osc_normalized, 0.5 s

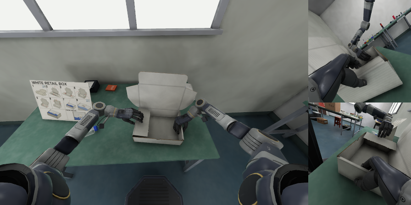R 429 -169 795, -38 8 -92, -3 99 10, 6, tips 16 31 124, 21 52 125, 4 52 124, -13 50 122, -28 50 109. L 464 113 866, -2 -56 -83, 3 83 -56, 48, tips 15 -19 127, 20 -82 128, 4 -82 124, -12 -91 122, -28 -92 108. Base. Head 0 48. Camera 112 1 1452, 67 0 -75, 0 -100 0

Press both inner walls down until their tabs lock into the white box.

[0.000, -0.002, -0.001, 0.003, -0.002, -0.001, 1.00, 0.004, 0.009, -0.005, 0.000, 0.000, 0.000, 0.000, 0.000, 0.000, 0.003, -0.006, 0.000, 0.000, 0.000, 0.000, 0.002, -0.005, -0.001, 0.006, 0.001, 0.002, -0.15, -0.004, 0.142, -0.014, 0.008, -0.030, -0.010, 0.000, -0.027, 0.010, 0.000, 0.030, 0.000, 0.000, 0.020, 0.006, 0.000, 0.000, 0.000, 0.000, 0.000]
